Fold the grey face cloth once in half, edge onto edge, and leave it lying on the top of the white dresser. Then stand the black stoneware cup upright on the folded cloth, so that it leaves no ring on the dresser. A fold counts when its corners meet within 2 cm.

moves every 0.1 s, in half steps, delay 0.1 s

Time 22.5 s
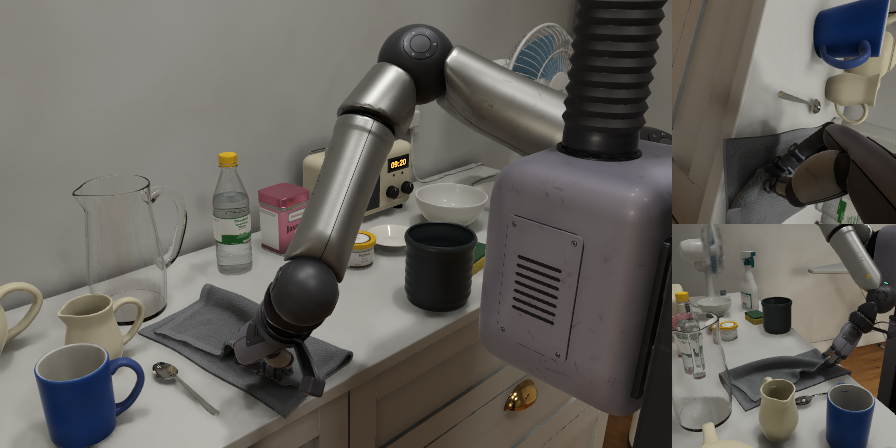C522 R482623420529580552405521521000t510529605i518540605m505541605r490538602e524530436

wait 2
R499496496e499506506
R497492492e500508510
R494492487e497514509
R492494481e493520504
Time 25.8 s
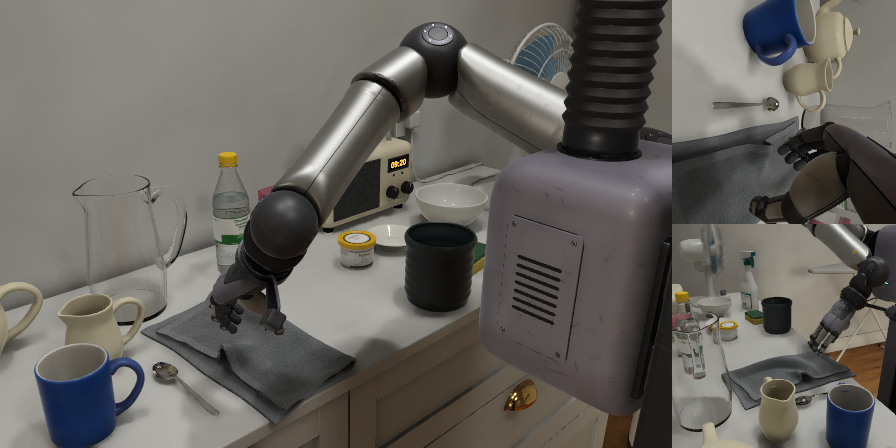C522 R474607425523591534408509538050t513508604i518571605m503571605r490571602e533530451

R469502565477532527500
R467510568476532526500
R463516571476532526500e525532544
R463522571476530526500e521540541
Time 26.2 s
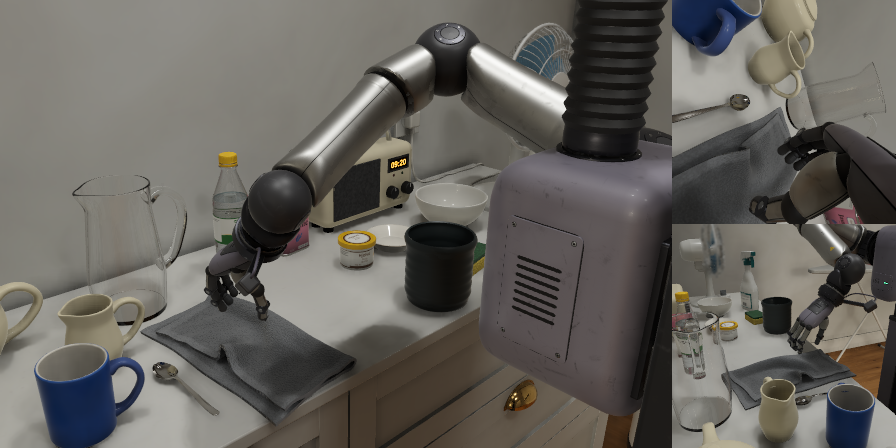C522 R469608435513598517416502554050t513508604i518571605m503571605r490571602e538533458

R464524565480528523500e516540535
R470524556483524521500
R478518542488518515500
R483512528493512512500
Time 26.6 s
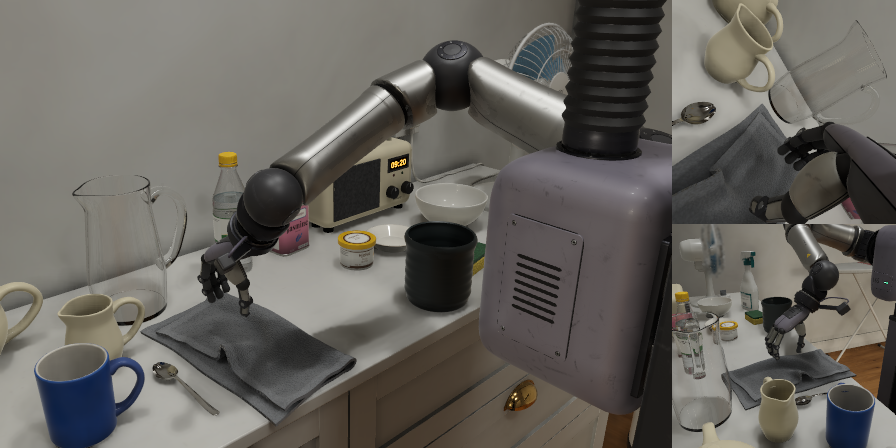C522 R463612445502600504425499567050t513508604i518571605m503571605r490571602e540539463

R491506516496506508500
R496502505
hold
hold
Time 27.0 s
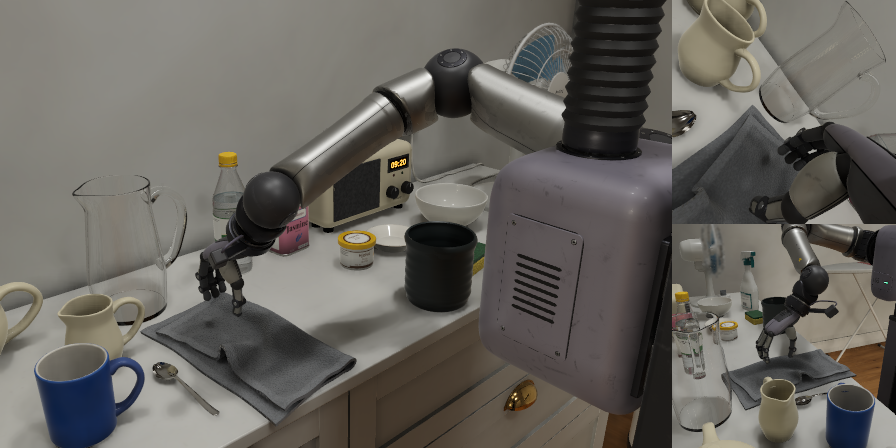C522 R461613448498600502428497569050t513508604i518571605m503571605r490571602e541540464

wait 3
R501498497
hold
hold
R501498494502496499500t500504500i500497500m500499500r500497500
R503498493502490499500t500513499i500492500m500497500
R507498488502480499500t500505500i500497500m500499500
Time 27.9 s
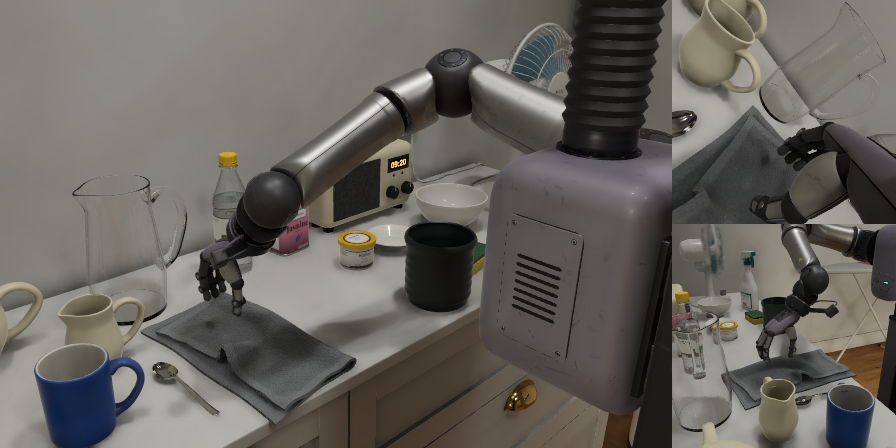C522 R461613448498600502427497568045t513512604i518568605m503570605r490569602e541540464

R510498483499472498500t501514499i500492500m500495500
R514498478499464498500t500495501i500502500m500499500
R515498475499458498500m500499500
R516498474501456497500e528500520
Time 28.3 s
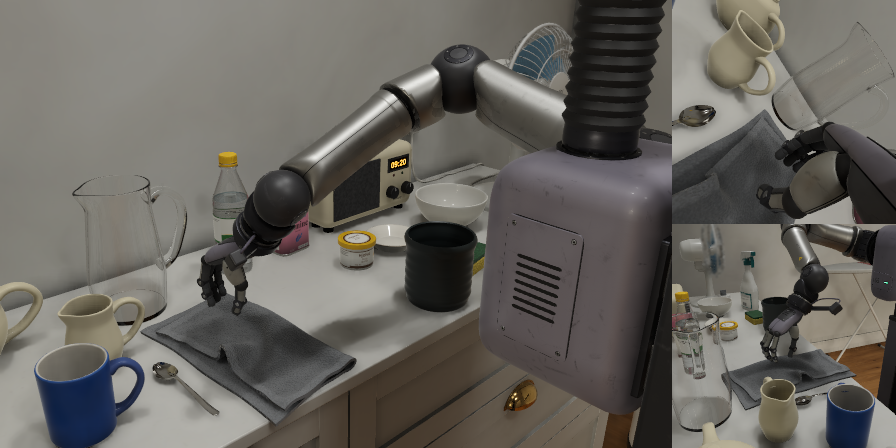C522 R463613445499600502415498553039t513515604i518566605m503567605r490569602e544539466

R516498474501454497500e527500518
R516498474501454497500
R516500474499454498500
R518500473499454498500
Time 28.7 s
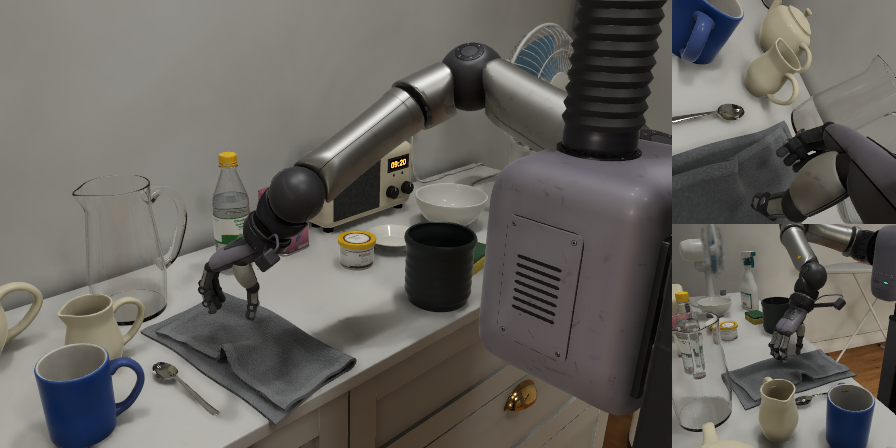C522 R466613441500600502404500529043t513512605i518567605m503568605r490569602e548538468

R517498472499452498500
R517498472501452497500
R516498474501454497500
R516498474501454497500
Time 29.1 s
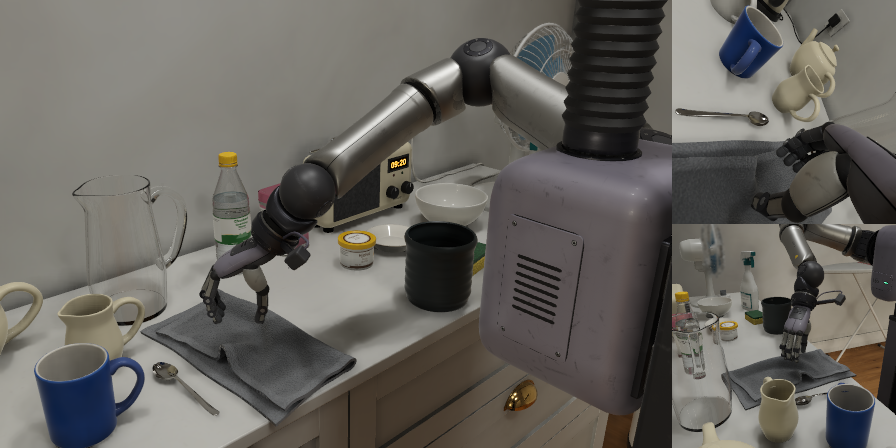C522 R469613436501600502400501501044t513512605i518567605m503568605r490569602e551537469

R516498474499454498500
R516500474499454498500e509502506
R516502474501454497500e507510507
R515506473501452497500
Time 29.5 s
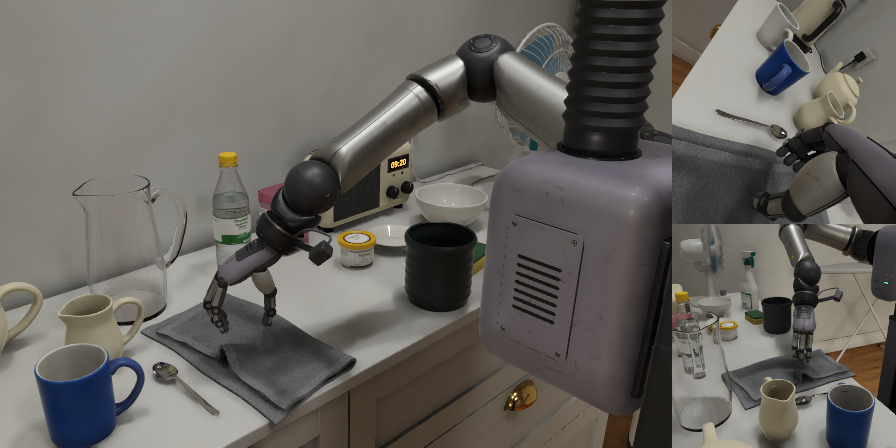C522 R471613432502600502403502475044t513512605i518567605m503568605r490569602e552537470

R515510473501452497500
R516516474501452497500
R516520474501454497500
R516520474500456500500
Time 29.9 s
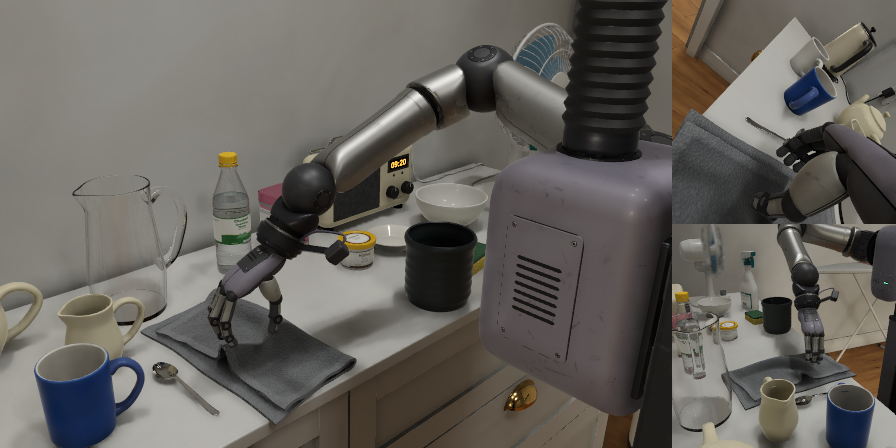C522 R474616428503600503414504450044t513512605i518567605m503568605r490569602e552541472

R514520478500462500500
R512516482500470500500
R508512487501478497500
hold
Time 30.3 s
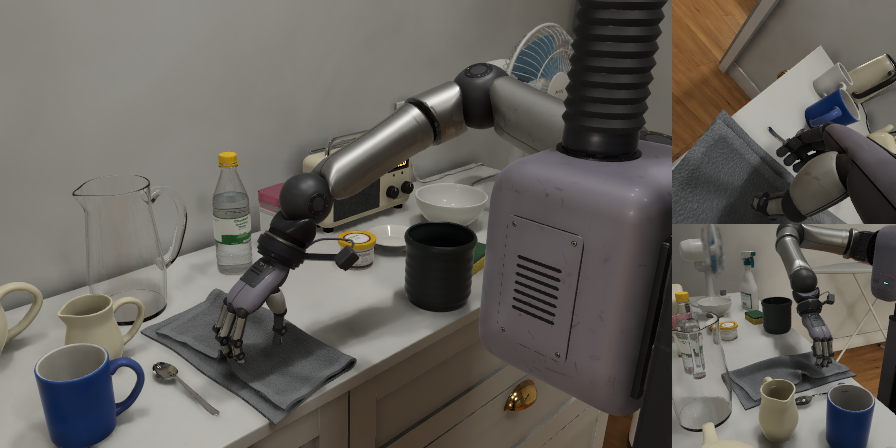C522 R476619425503600503425504434044t513512605i518567605m503568605r490569602e552547473

R501502494500494500500
hold
hold
hold
R502510499
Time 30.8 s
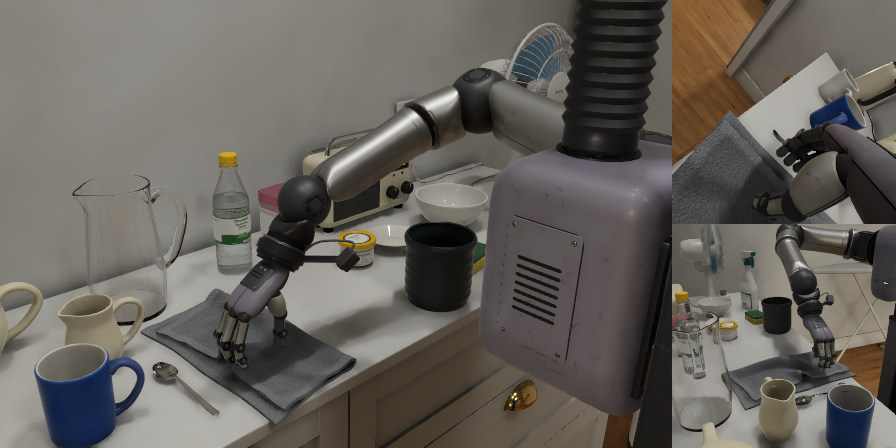C522 R476619425503600503427504432044t513512605i518567605m503568605r490569602e552548473

R502522499
R502532499
R499534498
R499528498
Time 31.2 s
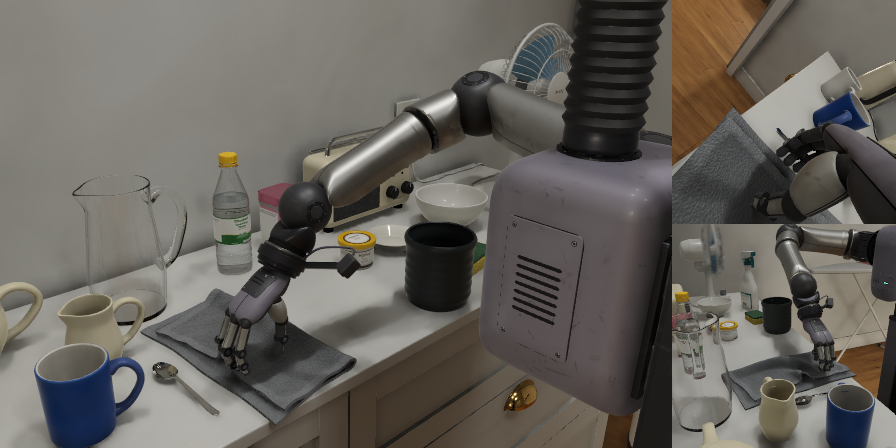C522 R477623425503600503427504432044t513512605i518567605m503568605r490569602e551550473

R502522499
R502512499
hold
hold
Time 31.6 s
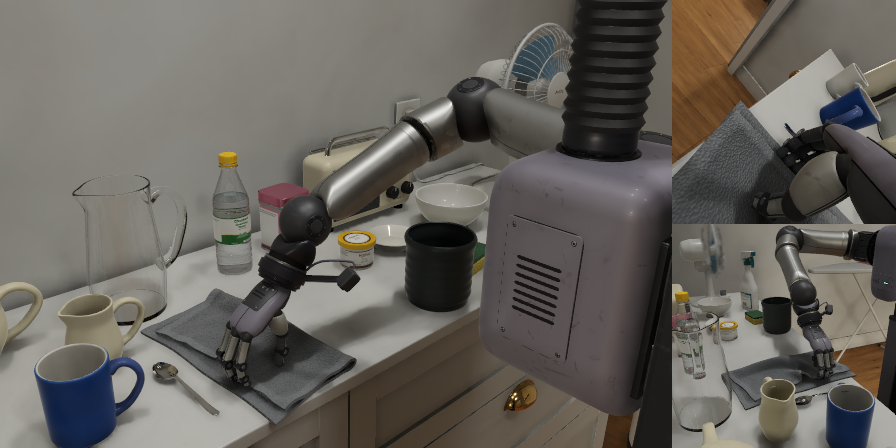C522 R477626425503600503427504432044t513512605i518567605m503568605r490569602e550551472

hold
Rt500505500i500495500m500495500r500495500
hold
Rt500505500m500495500r500495500
Rt500505500i500496500m500495500r500495500
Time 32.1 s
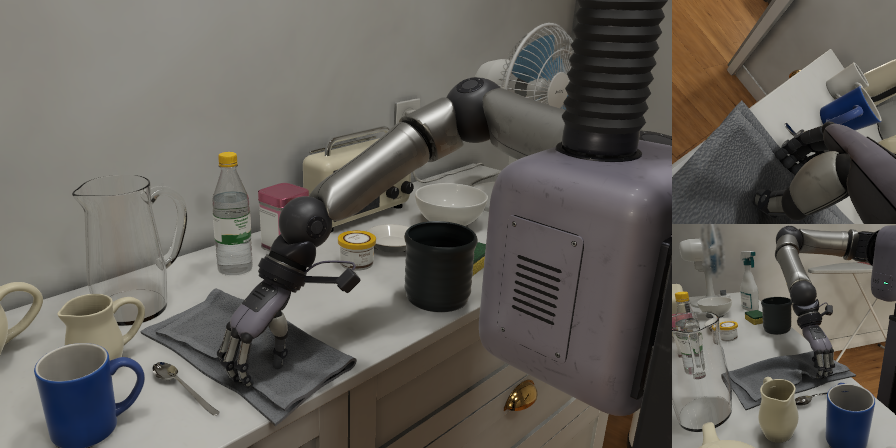C522 R476626425503600503427504432035t513516605i518563605m503563605r490564602e550551472

Rt500505500i500496500m500495500r500495500
Ri500496500m500495500r500495500
Rt500505500i500496500m500495500r500495500
Rt500505500i500496500m500495500r500495500
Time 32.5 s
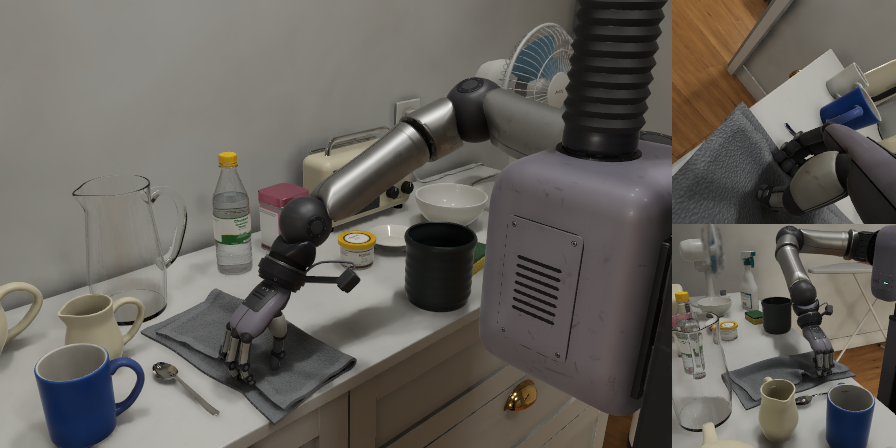C522 R476626425503600503427504432026t513520605i518559605m503557605r490558602e550551472

Rt500505500i500496500m500495500r500495500
Rt500505500i500496500m500495500r500495500
Rt500506500i500496500m500495500r500495500
Rt500506500i500496500m500495500r500495500
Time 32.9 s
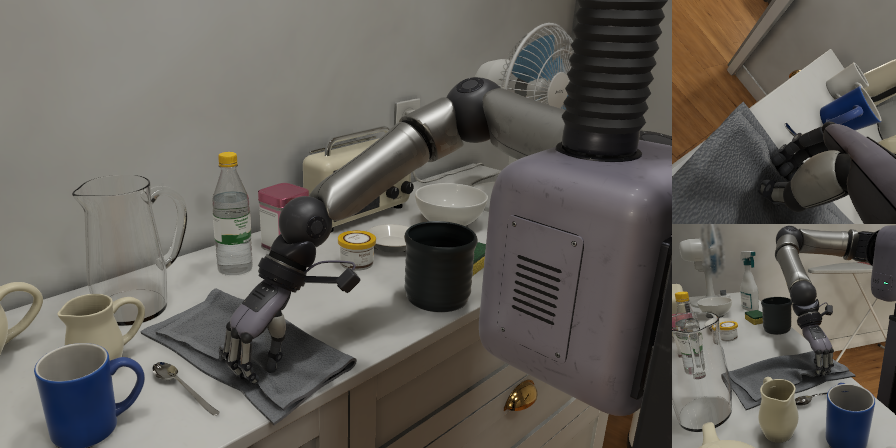C522 R476626425503600503427504432015t513526605i518554605m503552605r490552602e550551472

Rt500506500i500496500m500495500r500494500
Rt500506499i500496500m500495500r500494500
Rt500506499i500495500m500494499r500494500
Rt500507499i500495500m500494499r500494500
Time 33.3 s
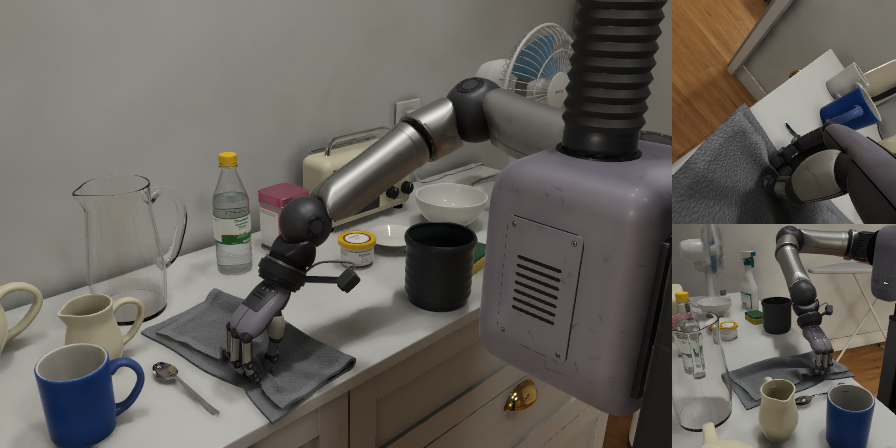C522 R476626425503600503427504432005t513531605i518550605m503547606r490545603e550551472

Ri500494500m500494500r500494500
Rt500502499i500493499m500494499r500494499
Ri500492499m501492499
Ri500492499
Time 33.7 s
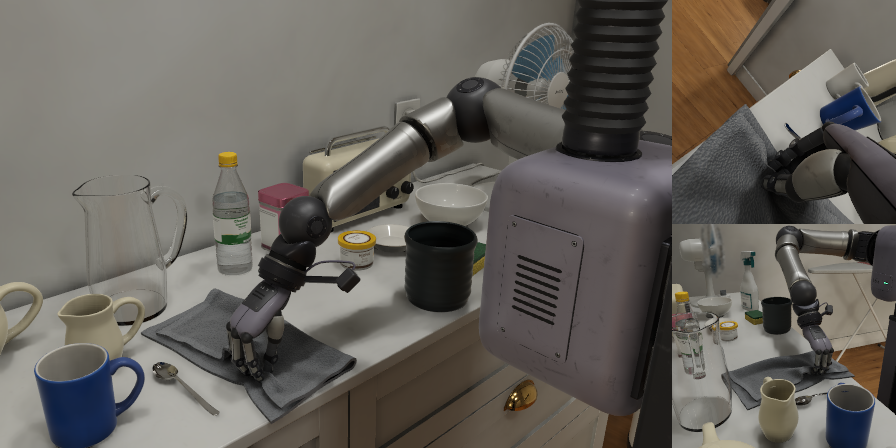C522 R476626425503600503427504432003t513529606i518546606m503543607r490539602e550551472

Ri500493498
Rt500513497i499494498m500496498
Rt502528489i498487494m501492494
Rt505539479i497480489m501488492
Rt506542475i498476487m501486491
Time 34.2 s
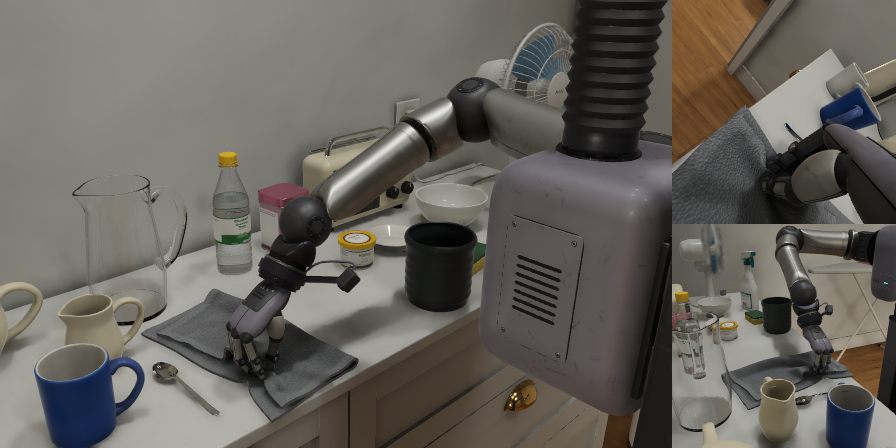C522 R477626425503600503427504432002t513529606i517544606m505542607r490538602e550551472

hold
hold
hold
R502494499498498501500m502485491e509510506
R503484501495498503500
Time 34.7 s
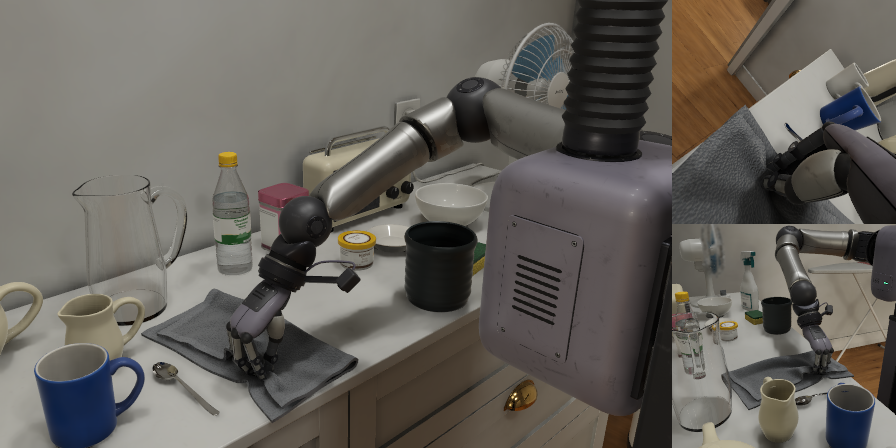C522 R477626425503600503427504432000t513530605i518544606m503542607r490538602e551551473

R505472504491500508500
R508464504486500512500
R506464506487500513500
R505470504490500510500
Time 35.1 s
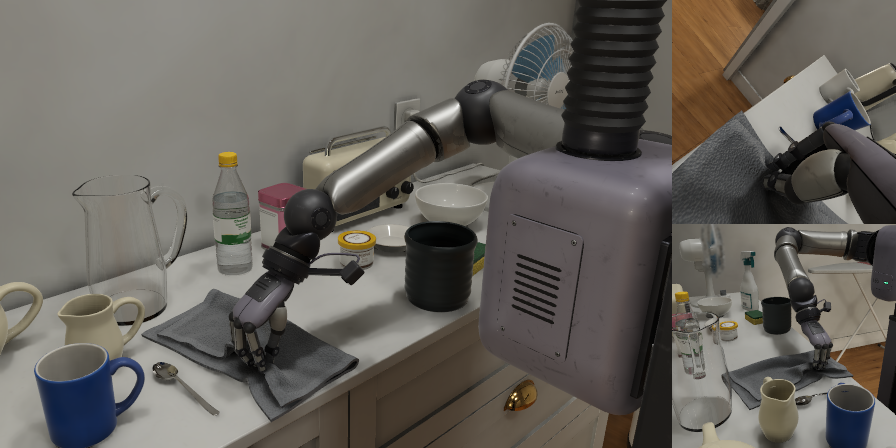C522 R477622425498600498427497432000t513530605i518544606m502541606r490538602e556553475

hold
R502490499497500502500
hold
hold
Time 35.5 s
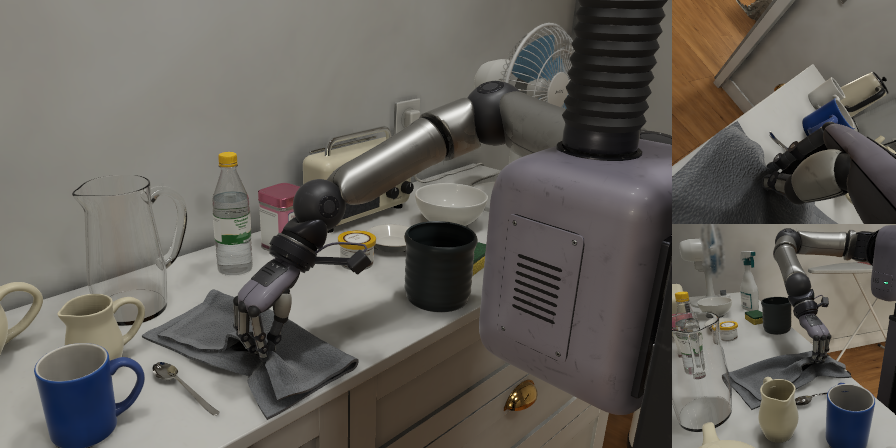C522 R478619426494600494427492432000t513530605i518544606m502541606r490538602e558553476

hold
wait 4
R500494500498500504500
R502486499494500506500
R504472499487500513500
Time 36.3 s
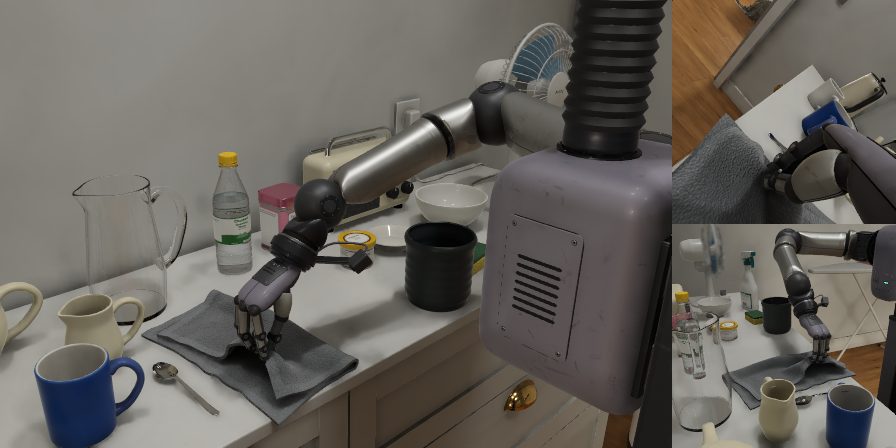C522 R478619426493600493427490432000t513530605i518544606m502541606r490538602e560553477

R504460499483500518500
R503458498481500522500
R499462491481500522500
R494478487485500517500
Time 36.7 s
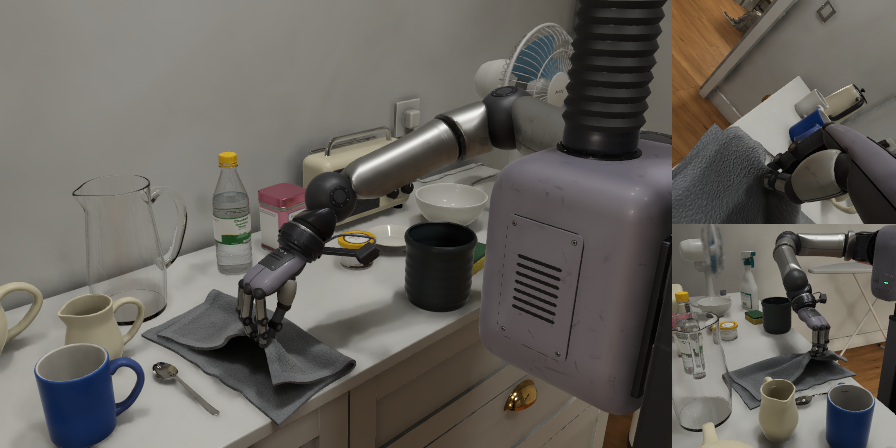C522 R478612426483597484429477434000t514531605i518544606m502541606r490538602e566557479

R490492482
hold
R494502492
hold
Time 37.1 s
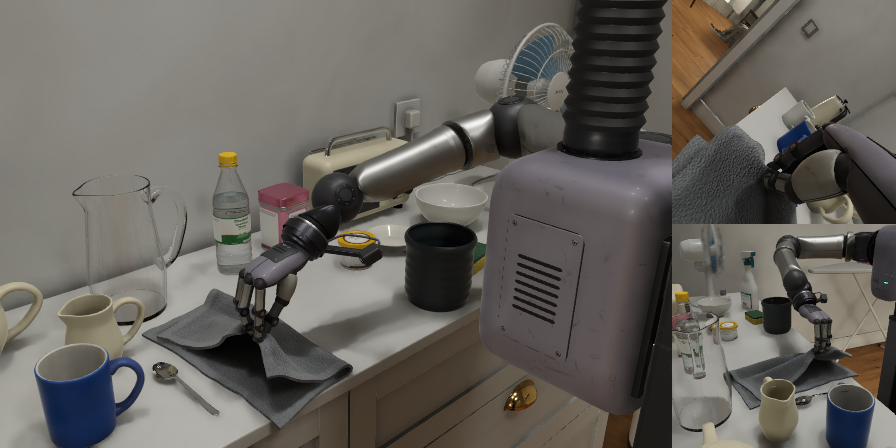C522 R476611423477595479431469435000t514531605i518545606m502541606r490538602e566559479

hold
hold
hold
R500504493503500498500
R499512488506500494500
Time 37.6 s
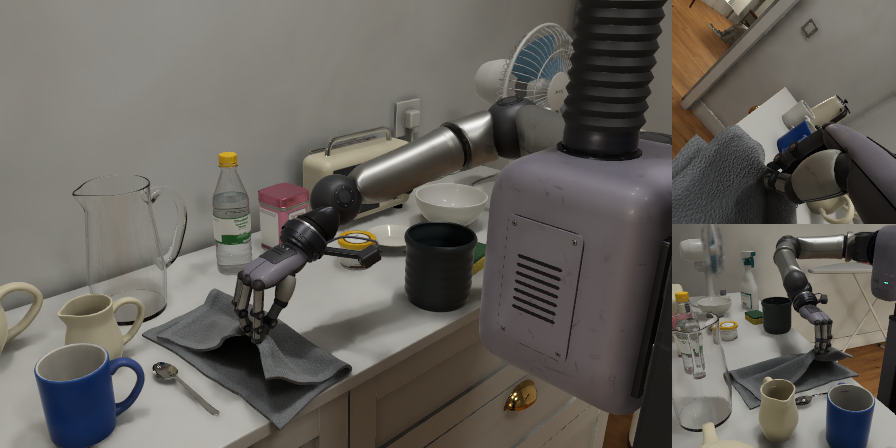C522 R476611423477595479431469435000t514531605i518545606m502541606r490538602e566559479

R499524481508500490500e473484492
R499534477513500487500e459476486
R498542475517502482500e452468482
R497544478520502479500
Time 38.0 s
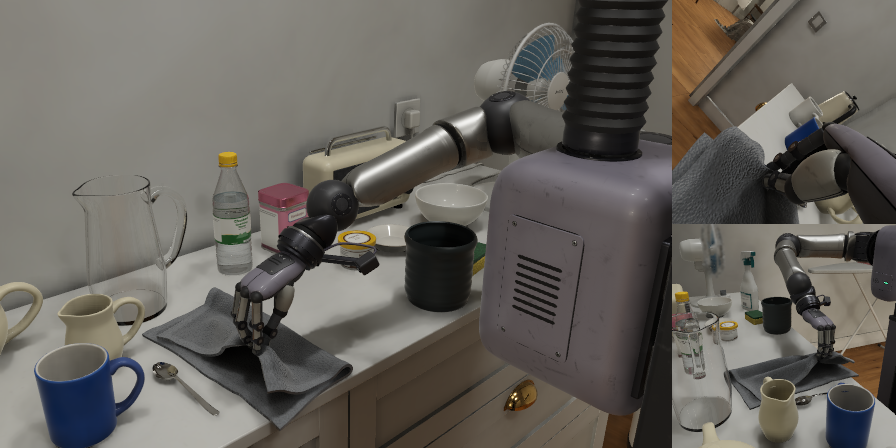C522 R476615421483597484429477434000t514531605i518544606m502541606r490538602e560555477

R496544483520500479500
R494538492518500483500
R493530497513500487500
R496520501510500490500
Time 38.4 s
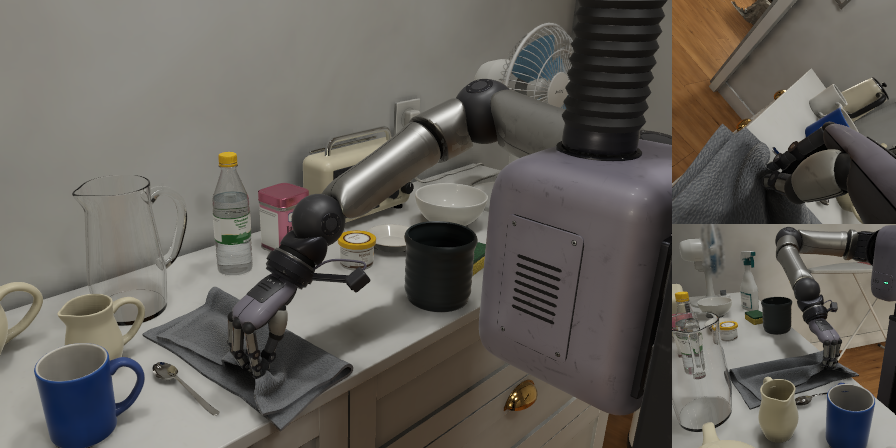C522 R476623419494600494427492432000t514531605i518544606m502541606r490538602e552551473

hold
R497504499
Rt505540476
hold
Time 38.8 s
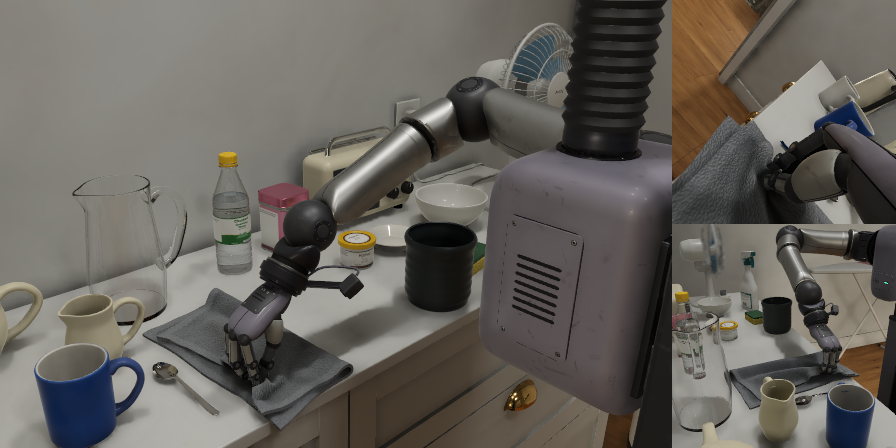C522 R475625419497600498427496432000t514531605i518544606m502541606r490538602e550551472

hold
R502492499498498501500
R504484499497496502500
R510472500493492504500
